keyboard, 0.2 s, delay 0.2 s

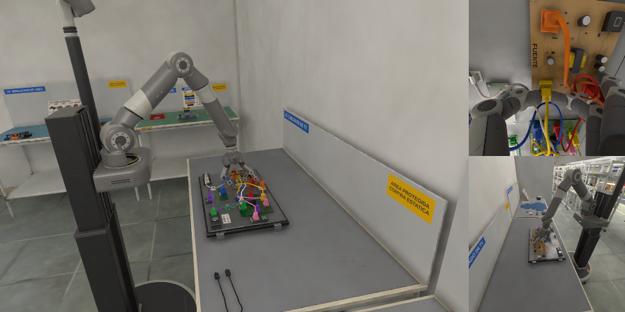R -25 675 1348, 11 99 -9, 98 -10 19, 9, tips 0 -18 157, 30 95 176, 0 14 159, -30 95 176. Base. Camera 739, -2 36 93, 100 6 0

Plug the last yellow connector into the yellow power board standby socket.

> f3 x9
